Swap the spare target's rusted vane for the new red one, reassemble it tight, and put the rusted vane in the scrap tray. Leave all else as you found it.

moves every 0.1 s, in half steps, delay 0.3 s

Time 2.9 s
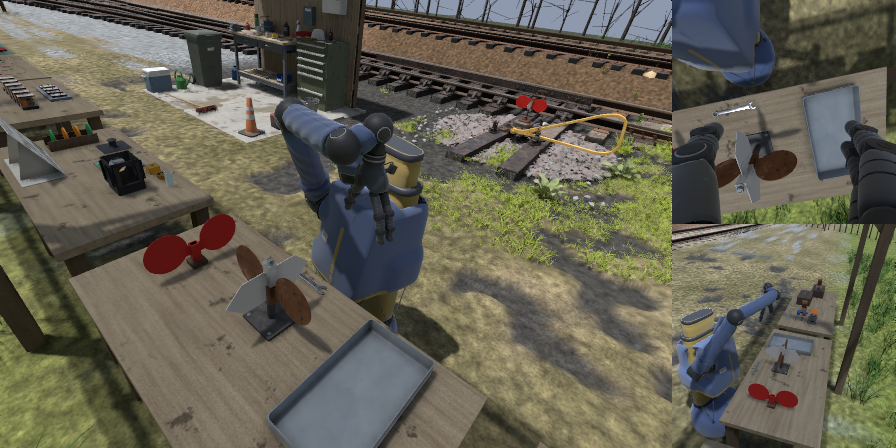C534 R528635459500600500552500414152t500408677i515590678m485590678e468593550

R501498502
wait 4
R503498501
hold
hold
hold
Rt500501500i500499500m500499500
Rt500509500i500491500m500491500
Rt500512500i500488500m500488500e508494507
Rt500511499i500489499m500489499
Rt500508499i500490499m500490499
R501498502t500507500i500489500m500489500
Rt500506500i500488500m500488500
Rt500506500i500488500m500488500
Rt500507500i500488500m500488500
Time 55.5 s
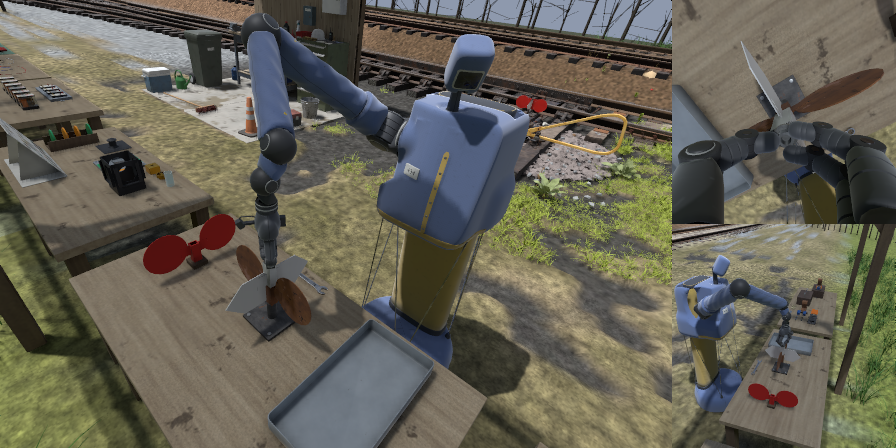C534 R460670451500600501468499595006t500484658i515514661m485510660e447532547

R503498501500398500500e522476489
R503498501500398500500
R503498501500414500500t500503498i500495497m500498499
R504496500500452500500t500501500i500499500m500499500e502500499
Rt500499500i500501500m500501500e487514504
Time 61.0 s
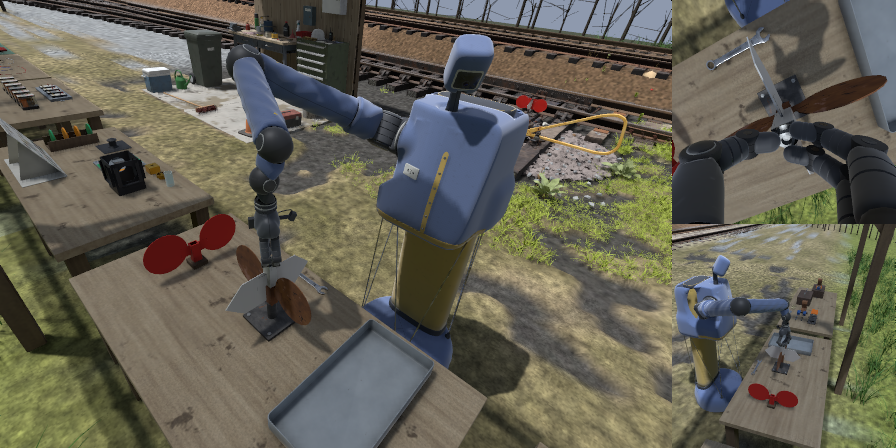C534 R459671452500600500539500408006t500484658i515515660m485510660e433554553

R502498499501404502500
R503498501500402500500e511482495
R503498501500402500500
R503498501500400500500
R503498501501398502500e513480494
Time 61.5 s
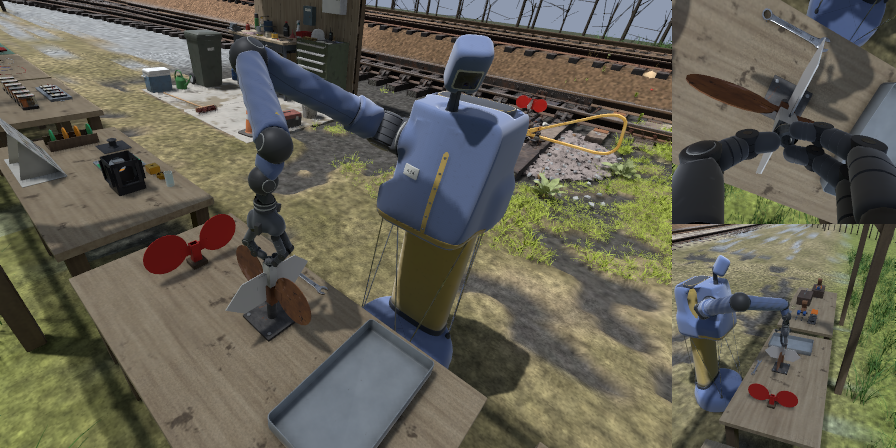C534 R458670451500600500596500473006t500484658i515515661m485510660e436549552

R503498501501398502500
R503498501500400500500e514478493
R503498501500398500500
R503498501498398501500
R503498501498398501500e516478496
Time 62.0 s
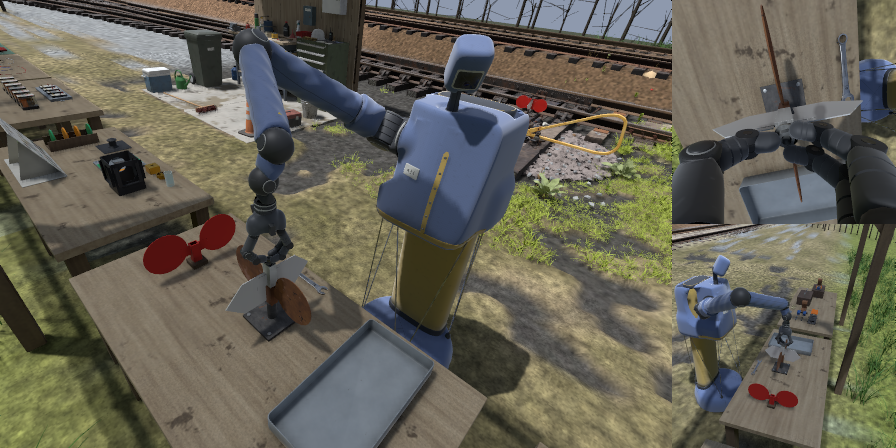C534 R459670451500600501580500560006t500484658i515515661m485510660e439543550

R503498501500398500500
R503498501501398502500i500493496m500497498
R503498501500398500500e519478493
R503498501500398500500
R503496501500398500500
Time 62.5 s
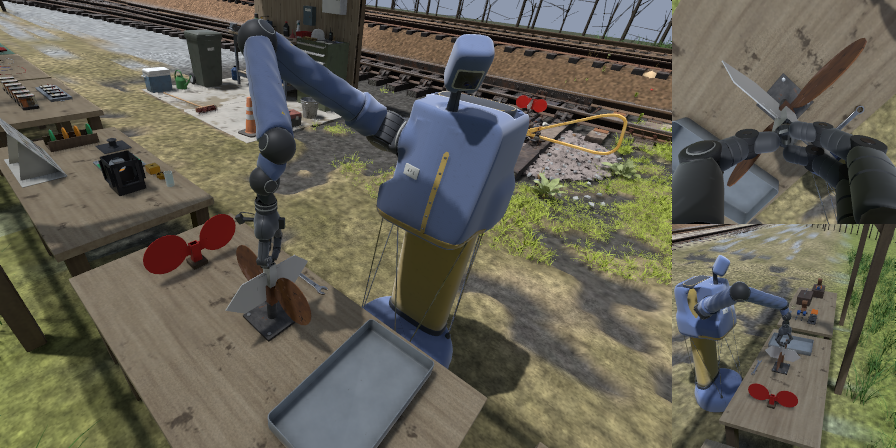C534 R459670451500600501500499600006t500484658i515515661m485510660e444536549

R503498501500398500500e519476493
R503498501500400500500
R503496501500398500500
R503498501500398500500m500497499e521476492
R503496501500424500500t500503499i500497498m500499499
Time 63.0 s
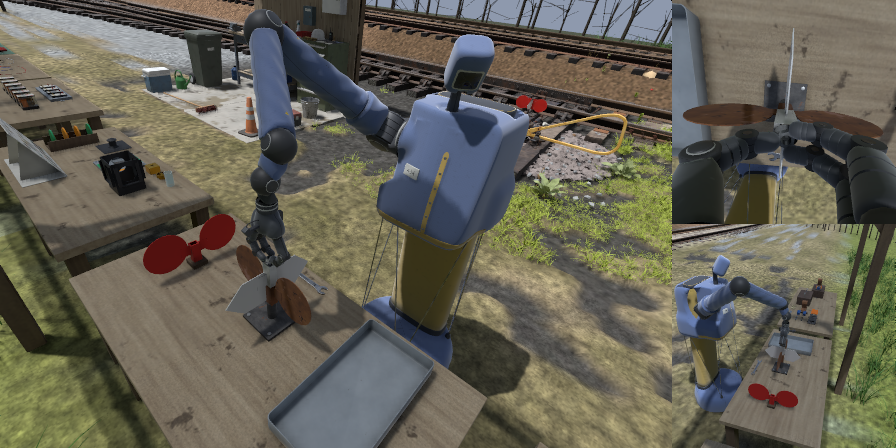C534 R460670451500600501420500559006t500484658i515515660m485510660e450529547

R503494501500464500500t500499500i500500501m500501500e496504502
R502494499t500498500i500501500m500502500e481520507
Rt500497500i500503500m500503500e478524509
R504496498500524500500t500496500i500504500m500504500e455552513
R505496497500562500500t500493501i500506500m500511500e430586521
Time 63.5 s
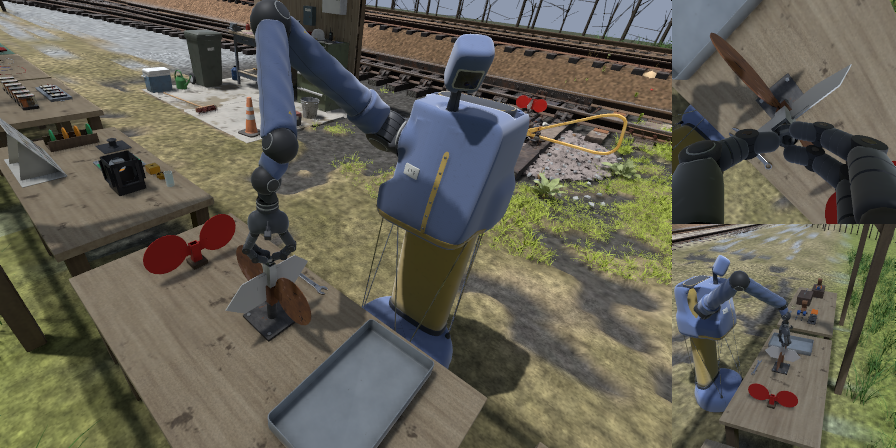C534 R460670452500600501400500492007t500484658i515515661m485511660e454524546

R501498497500590500500t500496500i500504499m500511499
R501498497500600500500m500508500
R504496498500600500500m500502500
R504498498500600500500
R502498499500602500500
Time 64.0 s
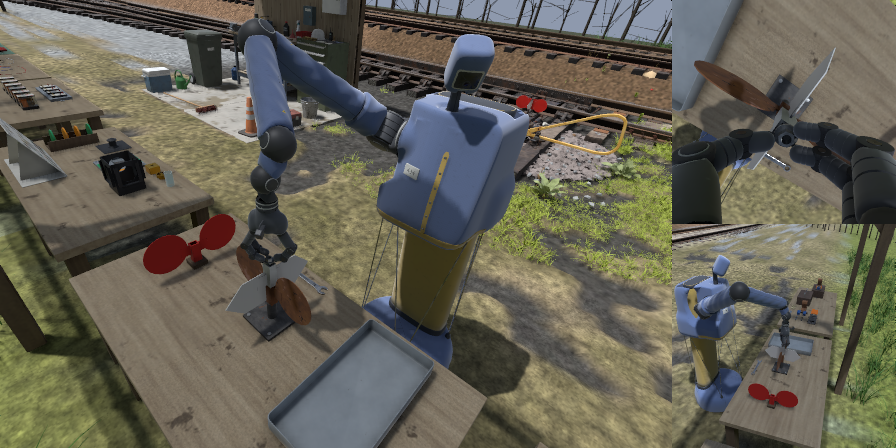C534 R460670451500600500405500530021t500477659i515521661m485520660e443538550

R500498500500602500500e486526498
R500498500500602500500
R501496497500600500500
R500498500500598500500e488524499
R500498500500592500500e499504498
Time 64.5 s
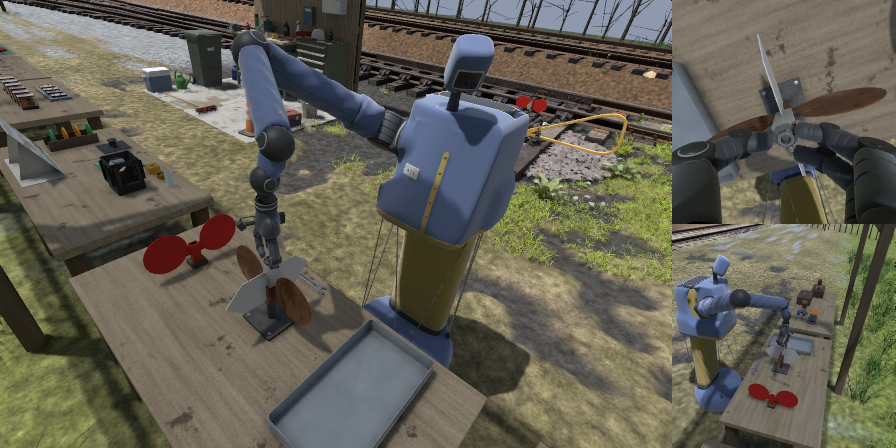C534 R459670451500600500467500594023t500477658i515521660m485522660e438545551

R501498502500592500500
R503496501500596500500e492516502
R502498504500600500500
R502498504500600500500
R502498504500600500500e487524502
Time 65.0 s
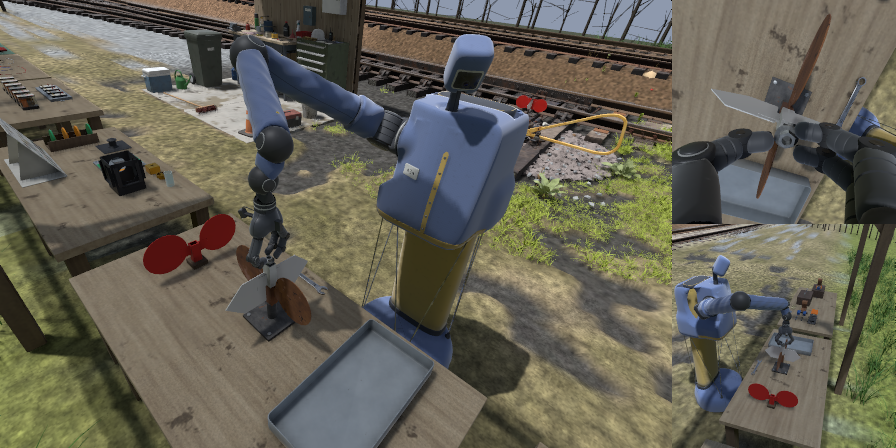C534 R459670451500600500552500585023t500477658i515521660m485522660e436549552

R501498502500598500500
R503496501500596500500
R504498503500598500500e489522501
R504496503500598500500
R505498502500598500500e491520500
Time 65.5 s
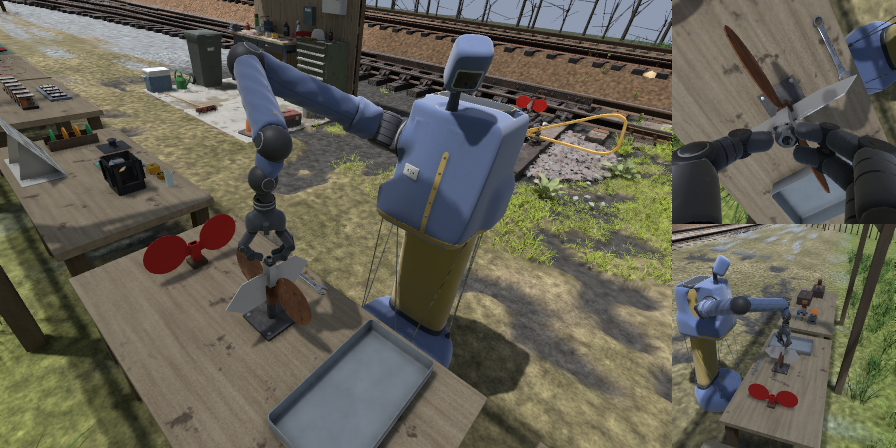C534 R458669451500600500599500511023t500477658i515521660m485522660e433554553

R505498502500596500500
R505498502500596500500e492520502
R505498502500598500500
R505498502500594500500e492520502
R504498500500592500500
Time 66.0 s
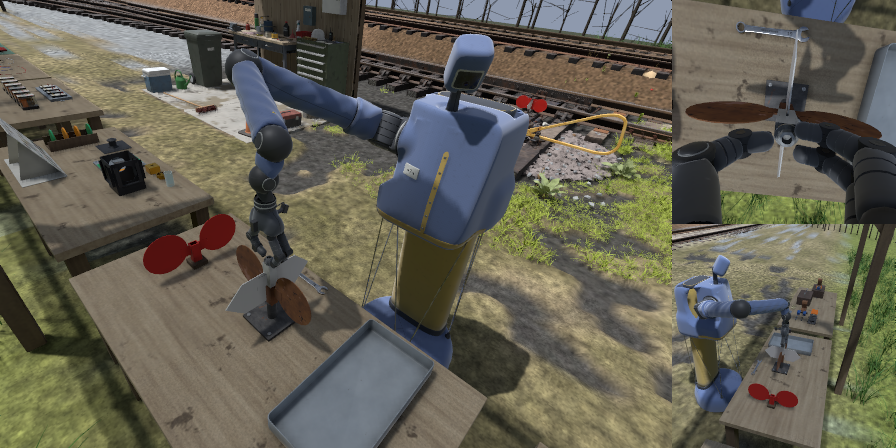C534 R459670452500600500571500430023t500477658i515521660m485522660e430559553

R506496499500592500500e502494499
R504496500500590500500e507480501
R506496499500590500500
R505500502500574500500t500506500i500495500m500495500e496508502
R503502501500540500500e501498502
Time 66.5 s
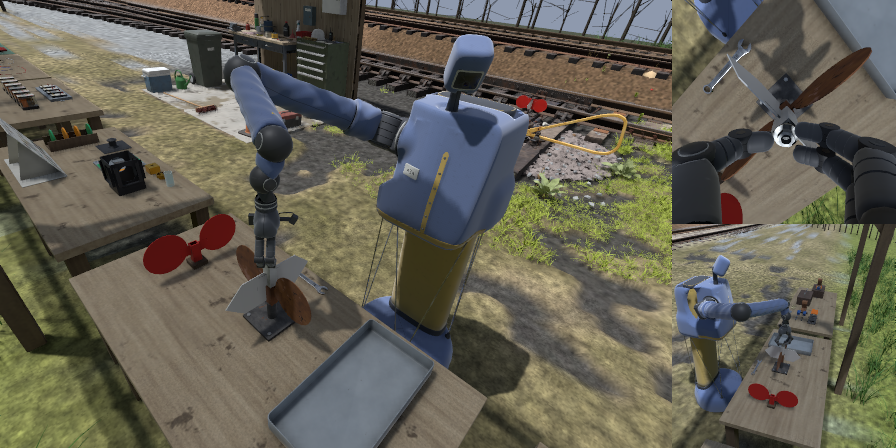C534 R459670452500600500492500400023t500477658i515521660m485522660e430561553

Ri500495500
Rt500503500i500495500m500495500
Rt500502500i500501500m500495500
Rt500503500i500501500
Rt500499500m500495500
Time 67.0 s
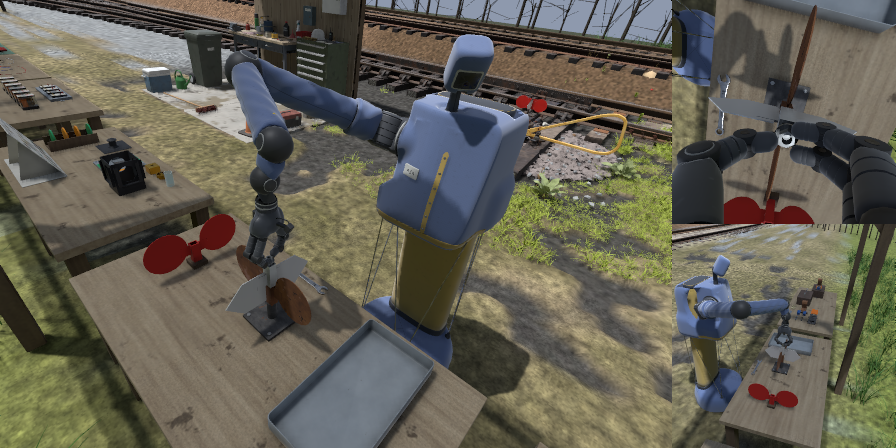C534 R459670452500600501445501417013t500482658i515517660m485518660e431559553

Rm500495500
Rm500495500
R502498499500482500500m500495500e502496499
R503498501500444500500t500503499i500498499m500499499
R503498501500414500500t500505498i500496499m500498498e504488500
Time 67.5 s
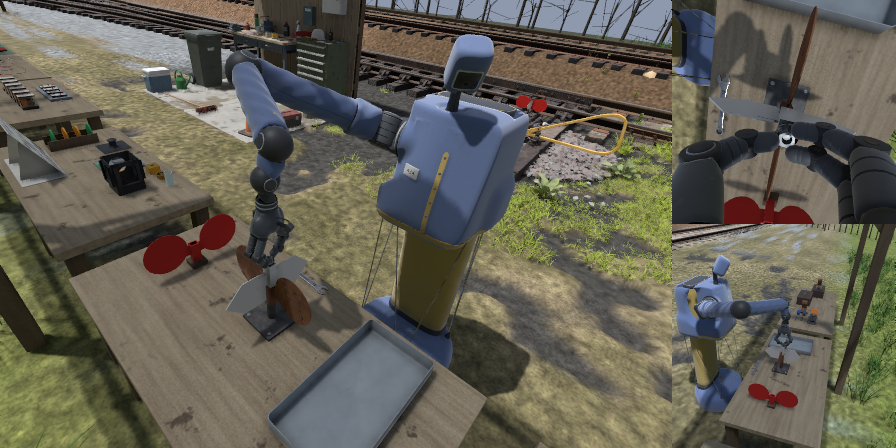C534 R459670452500600500445500416010t500483659i515517660m485512660e431559553

R503498501500404500500t500507497i500495498m500497497
R502496499500402500500e508482498
R502498499500404500500t500506497i500494497m500496498
R502496499501402502500e510482497
R502498499501402502500
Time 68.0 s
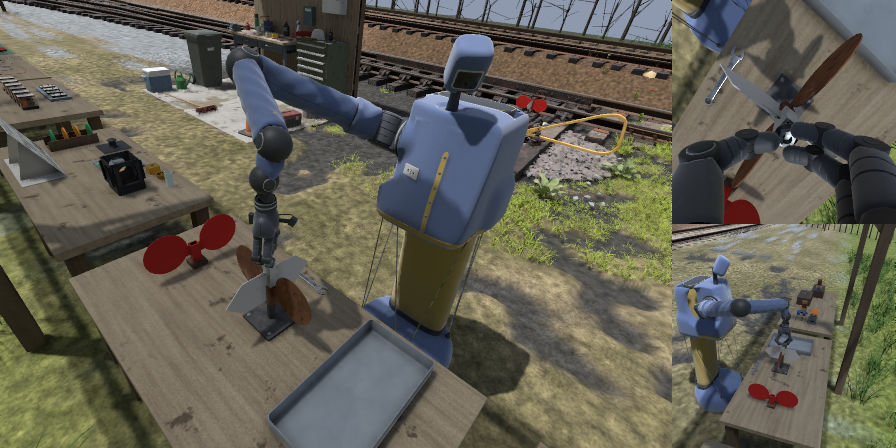C534 R459670452500600500495500400007t500484658i515517660m485509659e432556553

R504496498500404500500m500497499e510482497
R504496498500402500500
R504498498500400500500e509482496
R504498498500400500500
R504498500501398502500e511480495
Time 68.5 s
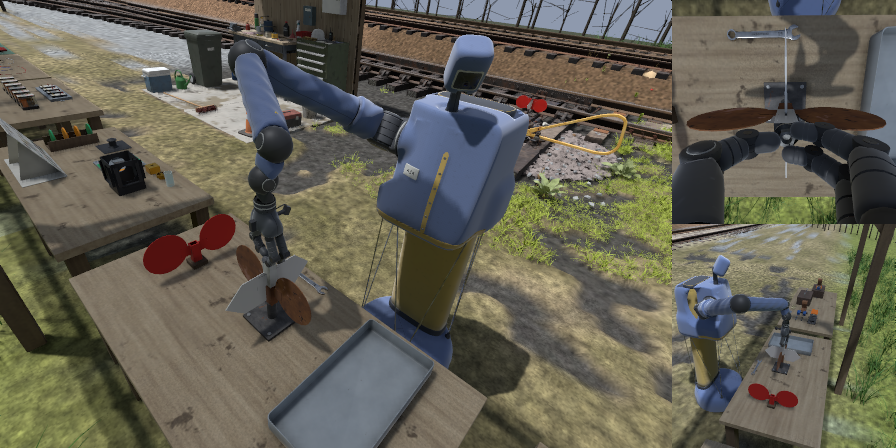C534 R458670452500600500574500433006t500484658i515516660m485508659e435551552

R504498500499398503500
R504498500500398500500e513480496
R504498500500400500500
R504498500500400500500t500506497i500493496m500499500e514478493
R504498500500400500500
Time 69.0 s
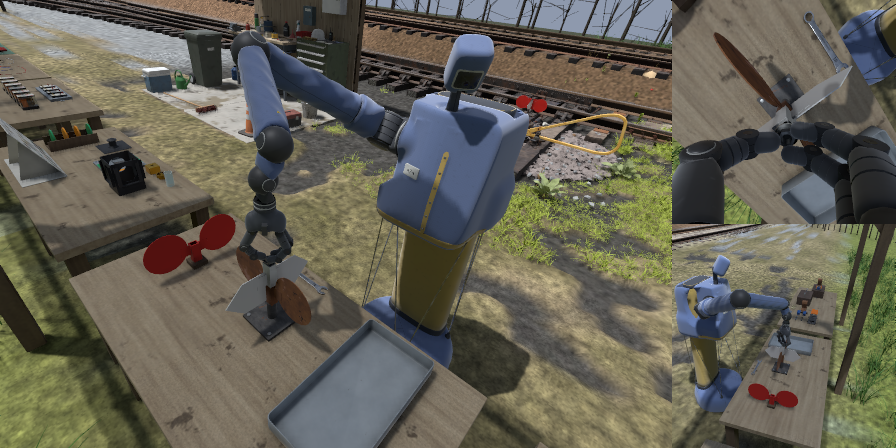C534 R458670451500600500598500518005t500484658i515516660m485508659e438545551

R504496500501398502500
R503498501499398503500e517478494
R503498501500398500500
R503496501500400500500e518478496
R503498501500398500500
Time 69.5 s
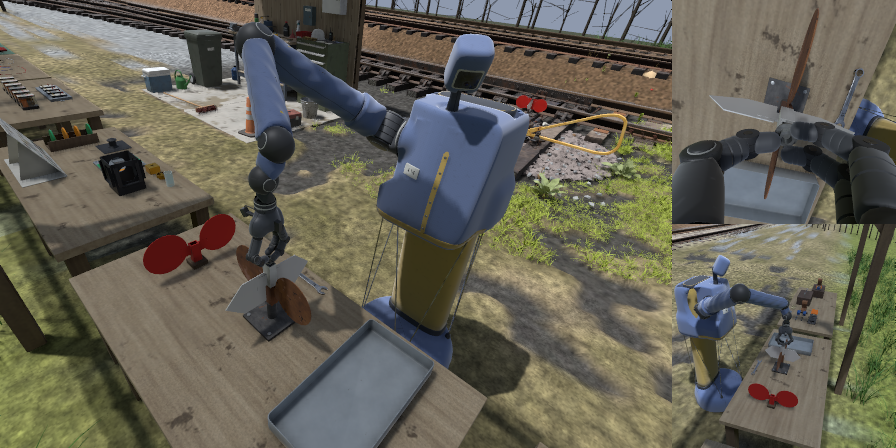C534 R459669450500600501545499589005t500485658i515516660m485507658e442538549

R504496503500398500500e519476493
R503496501500398500500m500500501
R503496501500400500500
R501496502500400500500e521476494
R503496501500400500500
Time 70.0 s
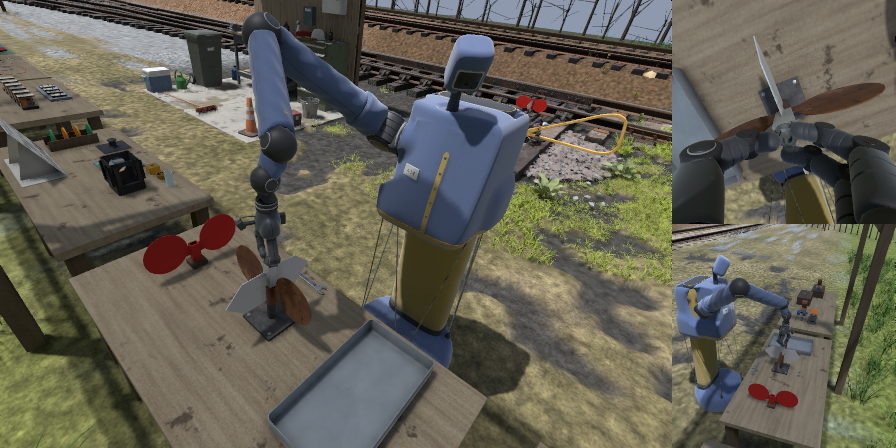C534 R460669451500600501455499589005t500485658i515516660m485507658e448531548

R503496501500400500500
R501496502500398500500e523476493
R501496502500406500500
R502492499500444500500
R502488499e488510508
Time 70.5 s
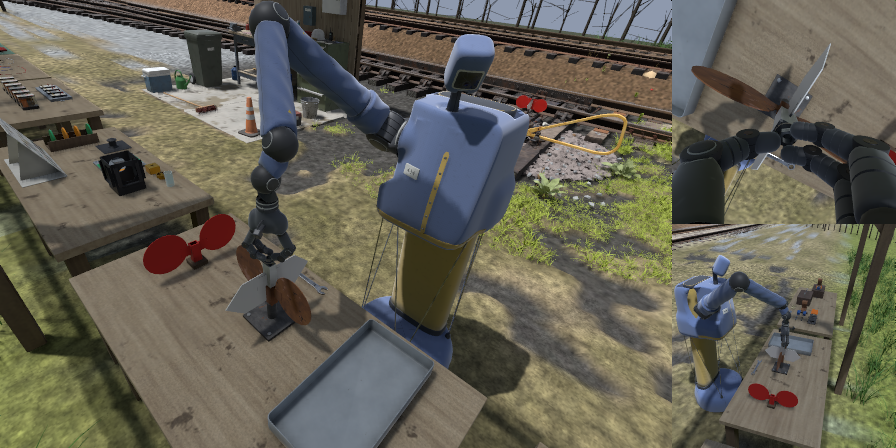C534 R460669451500600501402500518005t500485658i515516660m485507659e454524546

R502484499498498501500e478518513
R503484501t500505497m500501501e481516512
Rt500504497m500502501
hold
R504496498i500494496
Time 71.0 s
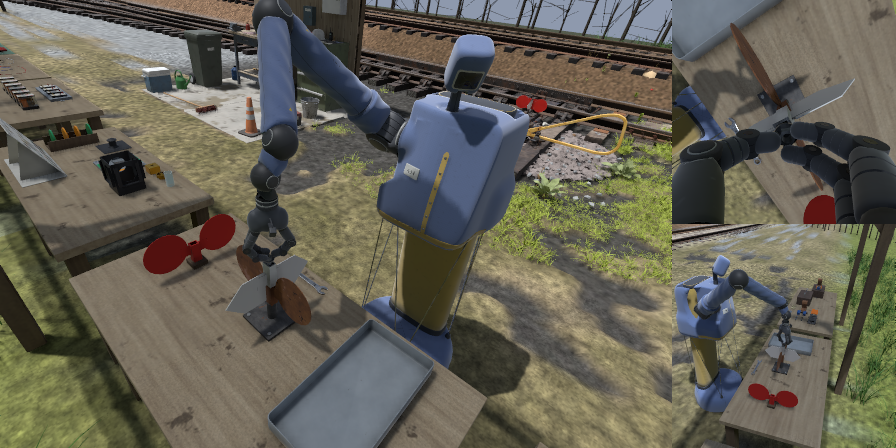C534 R460667451500600500403500474005t500485658i515516660m485507659e456522547

Rt500504498
hold
hold
R489486501500508500500e480520510
R469478500500518500500e461538521
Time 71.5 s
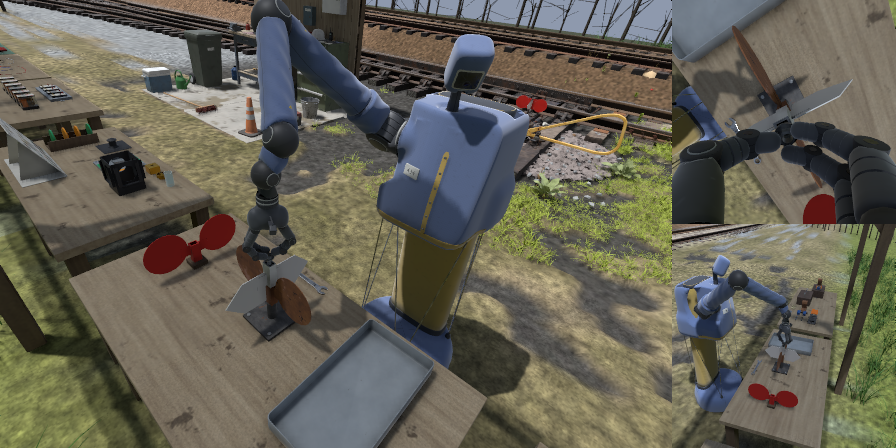C534 R460666451500600500403500474005t500485658i515517660m485508659e455523547

R436484501500534500500e437568531
R410494502500548500500i500492496m500501501e427588529
R391500500500558500500t500504498e434588524
R382498500500562500500t500505497i500491495m500500501e446580518
R385498501501564502500e463560507
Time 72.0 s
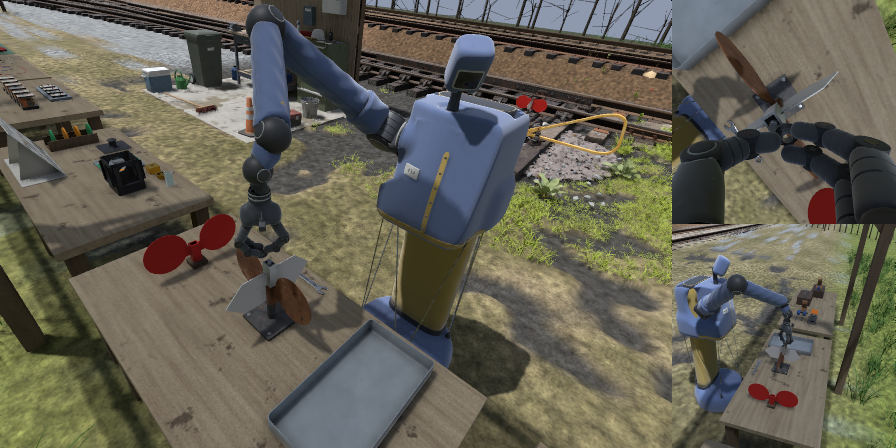C534 R453663451500600500401500487005t500485658i515517660m485508659e448530552

R384502504501564502500e476544496
R389520501501560502500
R398546501501554502500
R424580500499540503500
R453602499500526504500
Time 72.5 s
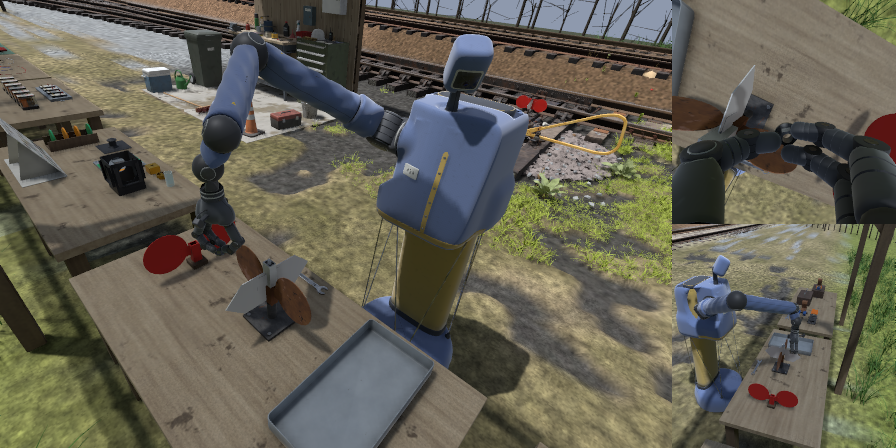C534 R422664452501600500409501542005t500485658i515517660m485508660e435547557

R480614501500512504500
R497618499499504503500
R504622500e480570478
R505620497e485568474
R505616497e486572476
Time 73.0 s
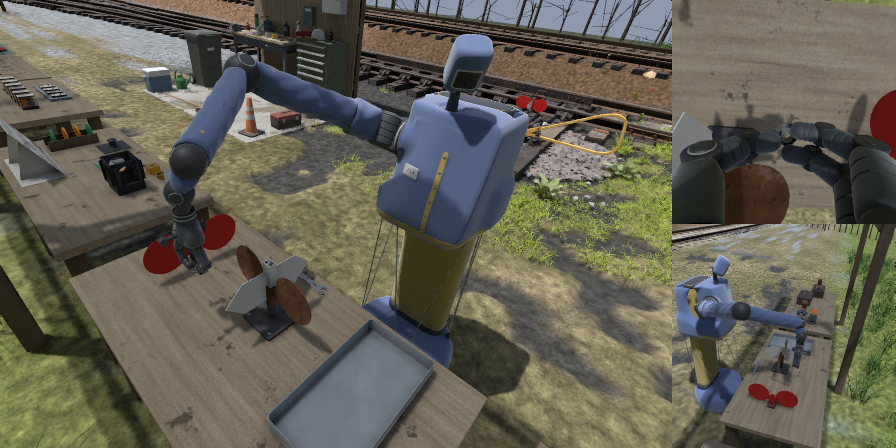C534 R404686452501600501427500569005t500485658i515517660m485508660e429563552

R504612500
R503594501e483582493
R504572500e481590503
R503546501t500504498i500492496m500501501e486572507
R503528501i500493496e492550502
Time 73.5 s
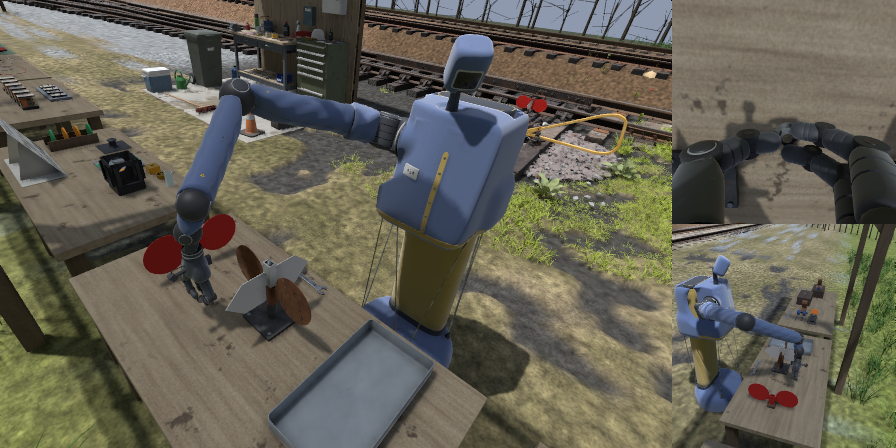C534 R404718452501600501428500569005t500485658i515517660m485508660e425580547

R504516498
R504514498
hold
hold
R503496501
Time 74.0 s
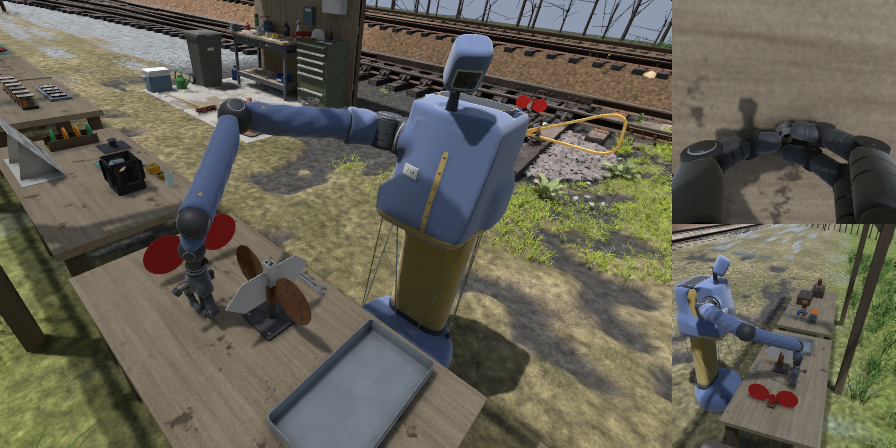C534 R404731452500600501427500569005t500485658i515517660m485508660e422595548

hold
Rt500503498i500494497m500501500
Rt500501499i500498499
Rt500499500i500501500
Rt500498500i500502500m500502500
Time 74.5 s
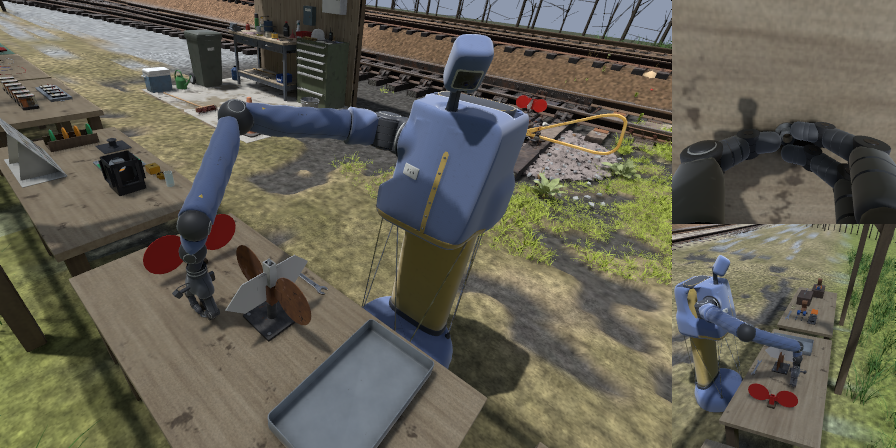C534 R404732452500600500427500569005t500485658i515517660m485508660e422596548

Rt500496500i500504500m500504500
Rt500495500i500505500m500506500
Rt500491500i500509500m500515500
Ri500506500
Ri500502500
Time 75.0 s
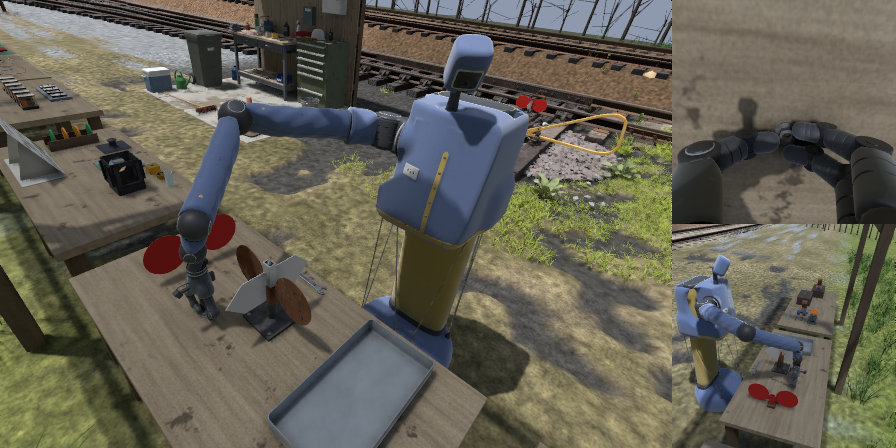C534 R404732452500600500427500569010t500482658i515519660m485510660e422596548

hold
hold
hold
hold
R502496499
hold
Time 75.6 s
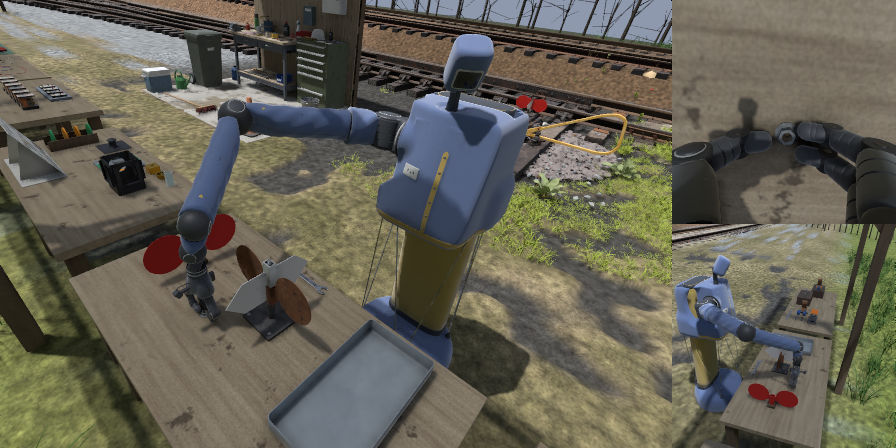C534 R404732452500600500427500569028t500474658i515524660m485524660e422596548

R503494501
R503492501
R503480501
R504464500
R504448498
R502442499
R502450499
R503466501
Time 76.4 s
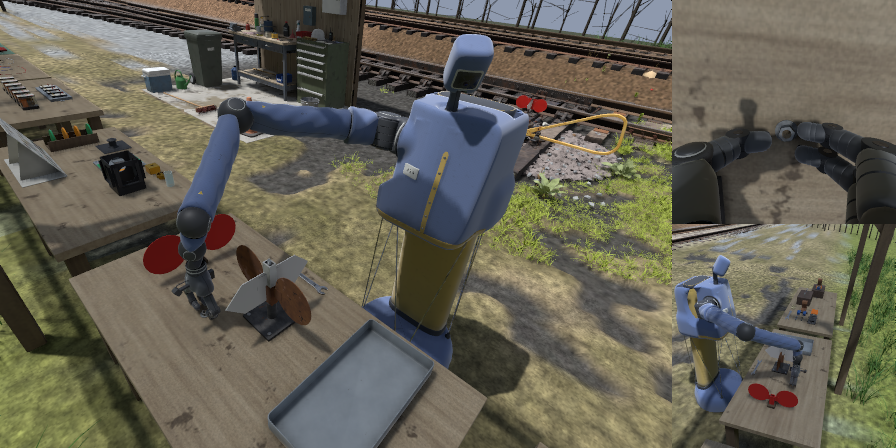C534 R404729452500600500427500569028t500474658i515524660m485524660e422594549

R503482501
R502490499
hold
hold
Rt500500501i500501501
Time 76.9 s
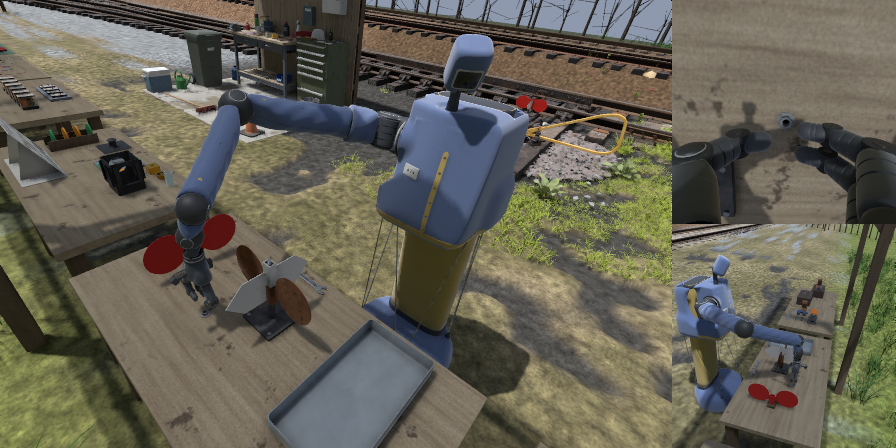C534 R404719452500600500427500569028t500474658i515524660m485524660e422588551

Rt500492508i500508507m500508507
Rt500472519i500528518m500528518
Rt500452519i500551519m500551519
Rt500450511i500556510m500556510
Rt500464501
Rt500478497i500519497m500519497
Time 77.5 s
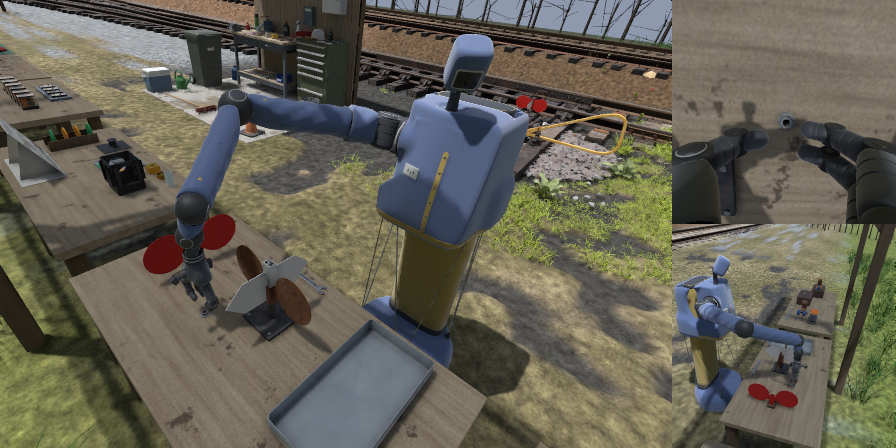C534 R404718452500600500427500569046t500465668i515534668m485533668e422588550

Ri500506498
hold
R503494501t500503500i500496500m500496500
R503472501t500512500i500488500m500488500
R503446501i500488500
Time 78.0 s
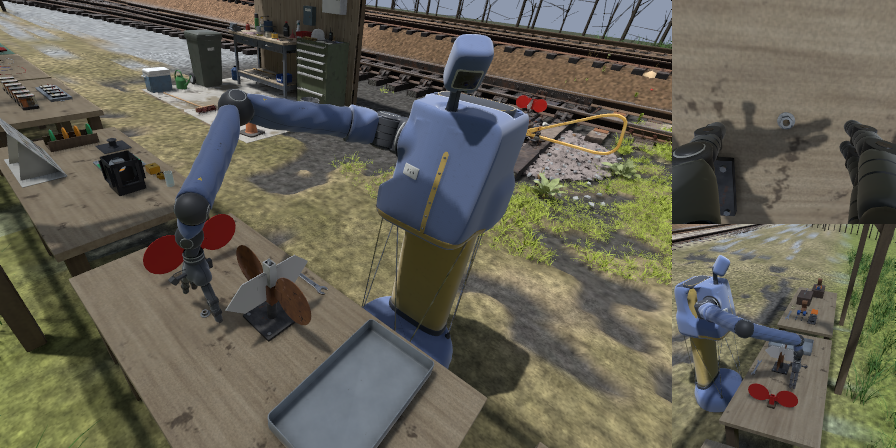C534 R404718452500600500427500569152t500409677i515590678m485589678e422588550

R504414500t500510499i500490499m500490499
R504390500t500507499i500490499m500490499e511444508
R502376499t500506500i500489500m500489500
R502374499t500506500i500488500m500488500
R503374501t500507500i500488500m500487500
